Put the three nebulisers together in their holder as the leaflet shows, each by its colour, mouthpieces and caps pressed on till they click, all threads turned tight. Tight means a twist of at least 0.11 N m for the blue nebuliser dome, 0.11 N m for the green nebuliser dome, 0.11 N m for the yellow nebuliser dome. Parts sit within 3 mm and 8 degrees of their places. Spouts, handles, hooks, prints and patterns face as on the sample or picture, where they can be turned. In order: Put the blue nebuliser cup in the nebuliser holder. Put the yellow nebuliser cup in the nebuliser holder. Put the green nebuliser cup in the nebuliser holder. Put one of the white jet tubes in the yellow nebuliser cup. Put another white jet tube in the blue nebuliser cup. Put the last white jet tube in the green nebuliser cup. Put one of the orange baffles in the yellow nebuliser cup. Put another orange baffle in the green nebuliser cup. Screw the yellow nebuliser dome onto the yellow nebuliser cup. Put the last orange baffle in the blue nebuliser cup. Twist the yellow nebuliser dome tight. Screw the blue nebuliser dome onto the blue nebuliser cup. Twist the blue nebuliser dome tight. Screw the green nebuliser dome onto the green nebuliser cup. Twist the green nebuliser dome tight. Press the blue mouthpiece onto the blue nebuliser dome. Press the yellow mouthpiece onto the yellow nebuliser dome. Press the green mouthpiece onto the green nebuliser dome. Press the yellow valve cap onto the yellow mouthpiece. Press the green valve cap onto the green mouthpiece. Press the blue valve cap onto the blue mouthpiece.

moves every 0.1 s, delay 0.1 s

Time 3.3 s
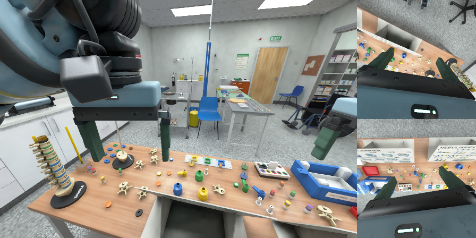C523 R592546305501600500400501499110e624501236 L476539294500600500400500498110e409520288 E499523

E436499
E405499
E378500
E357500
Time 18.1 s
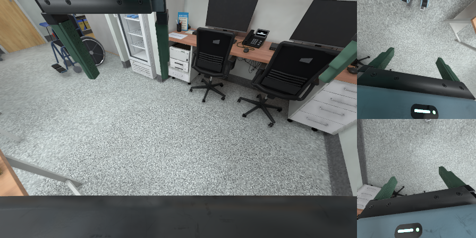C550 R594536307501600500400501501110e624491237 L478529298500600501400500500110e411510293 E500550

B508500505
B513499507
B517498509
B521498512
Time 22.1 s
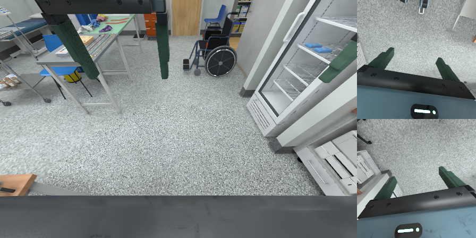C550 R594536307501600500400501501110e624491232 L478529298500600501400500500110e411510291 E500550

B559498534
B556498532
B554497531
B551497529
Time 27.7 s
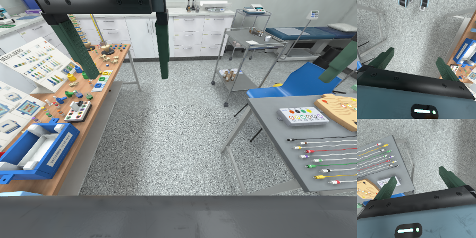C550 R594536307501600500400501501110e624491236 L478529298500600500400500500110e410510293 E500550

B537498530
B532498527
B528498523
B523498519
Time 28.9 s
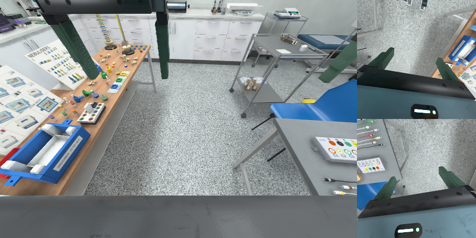C550 R594536307501600500400501501110e624491237 L478529298500600501400500500110e411510293 E500550

hold
B501500500
B504499502
B510497505
B517495507
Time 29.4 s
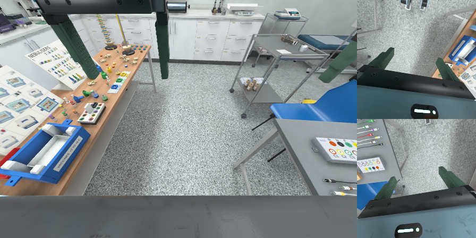C550 R594536307501600500400501501110e625491238 L478529298500600501400500500110e411510294 E500550

B523494510
B528493512
B532492515
B537491517
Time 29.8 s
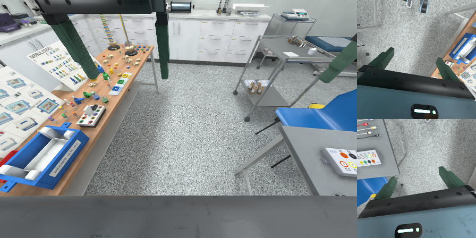C550 R594536307501600500400501501110e625491237 L478529298500600501400500500110e411510294 E500550

B543489519
B548488521
B551487522
B555486524
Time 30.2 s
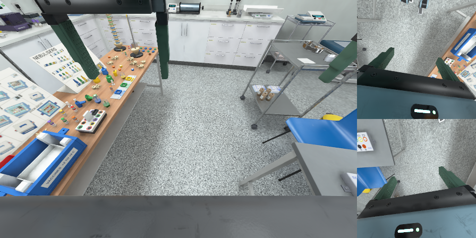C550 R594536307501600500400501501110e624491237 L478529298500600501400500500110e410510293 E500550

B559486526
B562485528
B565485529
B567484529
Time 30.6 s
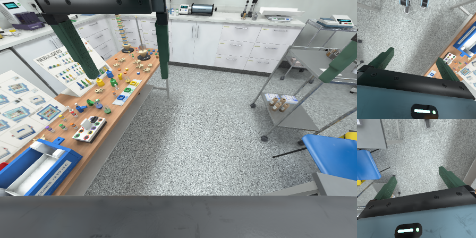C550 R594536307501600500400501501110e624491232 L478529298500600501400500500110e410510291 E500550

B568484530
B570483531
B571483532
B571483532
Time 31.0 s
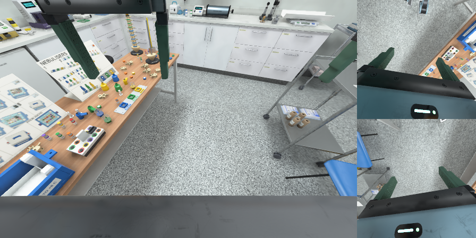C550 R594536307501600500400501501110e624491237 L478529298500600501400500500110e410510294 E500550

B571483531
B571483531
B570483531
B568484530
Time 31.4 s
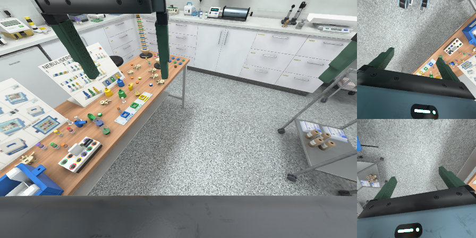C550 R594536307501600500400501501110e624491237 L478529298500600501400500500110e410510293 E500550

B566484529
B564485528
B561485527
B558486526
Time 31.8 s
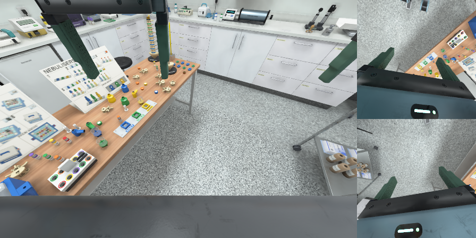C550 R594536307501600500400501501110e624491237 L478529298500600501400500500110e410510293 E500550

B554487524
B550487523
B546488520
B542489519
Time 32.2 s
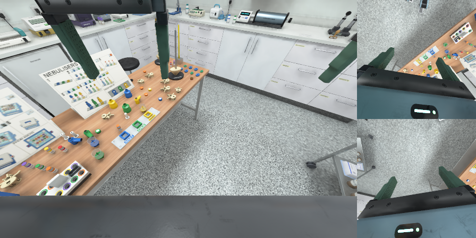C550 R594536307501600500400501501110e624491237 L478529298500600501400500500110e411510293 E500550

B536491516
B531492514
B526494511
B521495509
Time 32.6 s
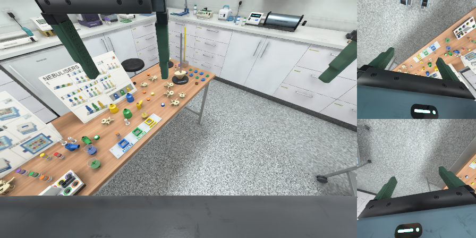C550 R594536307501600500400501501110e624491235 L478529298500600500400500500110e410510292 E500550

B515496507
B509497505
hold
B504498505
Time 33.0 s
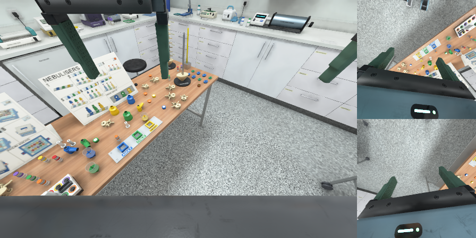C550 R594536307501600500400501501110e624491237 L478529298500600500400500500110e410510293 E500550

B509495514
B515490526
B521486536
B528483545
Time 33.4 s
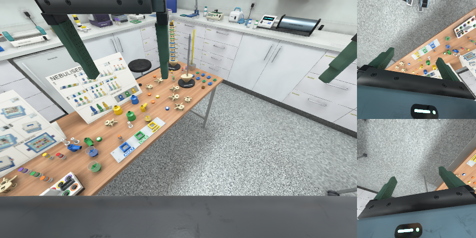C550 R594536307501600500400501501110e625491237 L478529298500600501400500500110e411510294 E500550

B533481554
B537479562
B541477568
B544475572
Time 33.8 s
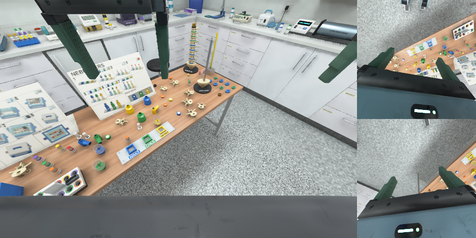C550 R594536307501600500400501501110e624491231 L478529298500600501400500500110e411510294 E500550

B546473576
B547473578
B549473580
B548473579
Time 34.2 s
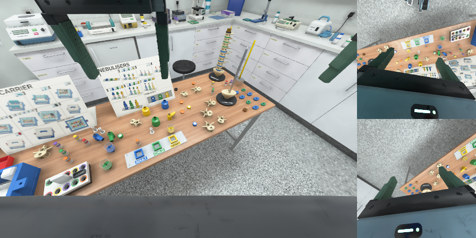C550 R594536307501600500400501501110e623491231 L478529298500600501400500500110e411510294 E500550

B547474577
B545475574
B541477568
B537479562
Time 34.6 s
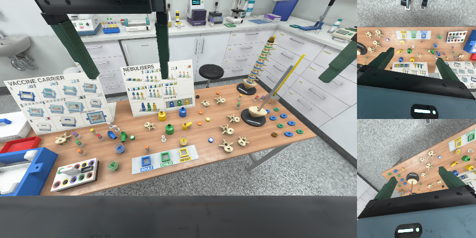C550 R594536307501600500400501501110e623491232 L478529298500600501400500500110e411510293 E500550

B532481554
B527483545
B522486537
B515490527
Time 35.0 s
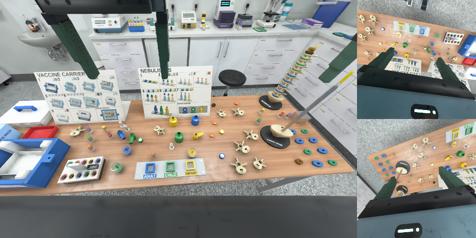C550 R594536307501600500400501501110e624491234 L478529298500600500400500500110e410510293 E500550

B509494516
hold
hold
hold
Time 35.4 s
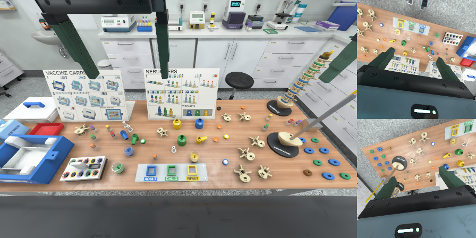C550 R594536307501600500400501501110e624491237 L478529298500600501400500500110e411510293 E500550

hold
hold
hold
hold
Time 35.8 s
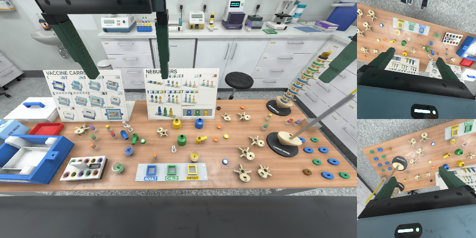C550 R594536307501600500400501501110e624491237 L478529298500600501400500500110e411510293 E500550

hold
hold
R501501500
R504501499500501500500
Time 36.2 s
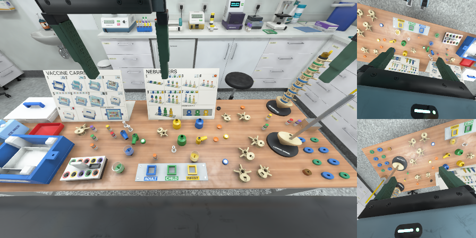C550 R594536307501600500400501501110e625491237 L478529298500600501400500500110e411510293 E500550

R508502497500502499500
R512503494501503498500e503501491
R515505492501503498500e504501488
R517506491500504499500e505503487
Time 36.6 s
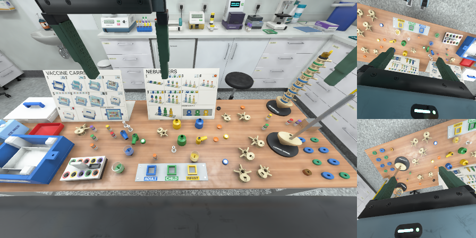C550 R599538305503600501400503505110e626492233 L478529298500600501400500500110e411510293 E500550

R520508490500505499500e506505485
R523510488500505498500e508507483
R524511486500506498500e509509482
R524514484500506498500e509510481
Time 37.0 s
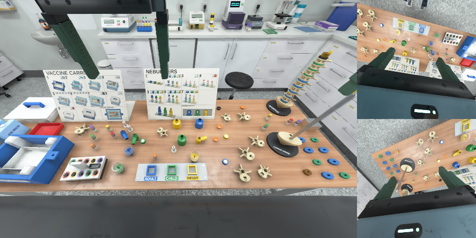C550 R608542299505600501401505513110e630495226 L478529298500600501400500500110e411510293 E500550

R523517483500506498500e509512480
R522519483500505499500e510515480
R521522482500505500500e510517480
R518525482499504500500
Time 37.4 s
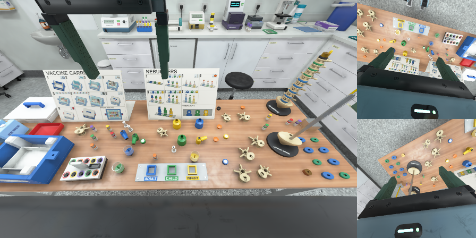C550 R618550291506600501402506521110e634501217 L478529298500600501400500500110e411510293 E500550

R514526482499503500500
R510528483499502500500e510522485
R507529485499502501500e510525487
R503530487499501502500e509525490
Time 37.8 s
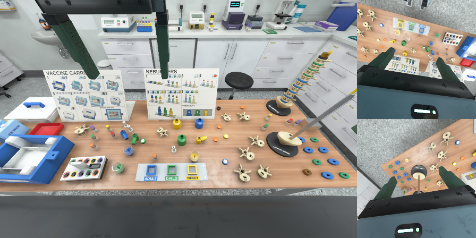C550 R624564283504600499403505525110e638511210 L478529298500600501400500500110e411510293 E500550

R499530489499499502500e508525493
R495529491499498501500e508525495
R491529492499497501500e507525498
R489527494499496502500e506523500
